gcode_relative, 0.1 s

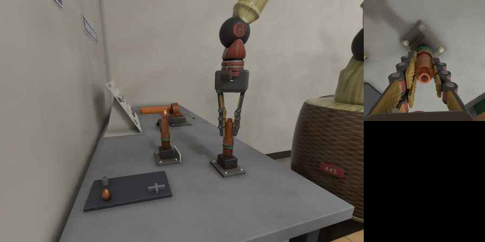R 432 -204 140, -1 1 -100, -57 82 1, 23. Base. Camera 843 177 311, -51 -82 -26, -85 53 -1

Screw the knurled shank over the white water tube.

G91 G1 X0.2 Y-0.1 Z-0.6 A0.0 B0.0 C-9.3 S0.2
